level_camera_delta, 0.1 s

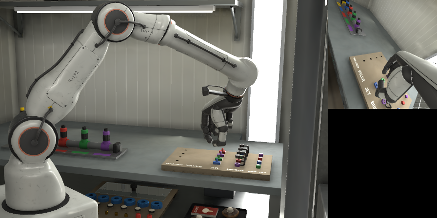R 166 387 1379, -2 100 0, -32 -1 95, 13, tips 25 42 155, 25 91 156, 9 62 105, -14 57 94, -30 55 84. Base. Camera 472, 0 19 98, 100 -1 0

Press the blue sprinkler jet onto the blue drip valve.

R512504495500499499499t500500500i500500500m500501500r500501499l501501500 B500500500
